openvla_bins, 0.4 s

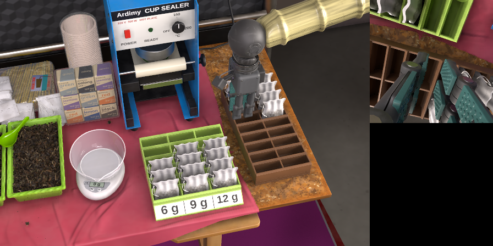R 141 -39 1563, 0 66 75, -24 -73 65, 20. Base. Camera 1274, -2 -67 -74

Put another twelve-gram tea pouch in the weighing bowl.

185 101 154 128 127 126 46 128 128 128
